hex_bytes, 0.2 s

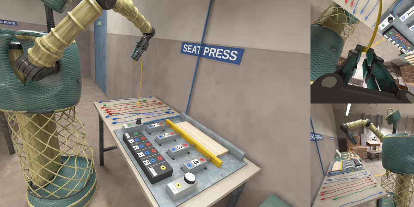R -137 131 1195, -37 82 -45, 77 0 -63, 14. Base. Camera 649, 5 38 92, 99 -12 0

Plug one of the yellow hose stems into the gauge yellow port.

6939B9905707825670FF5800800800
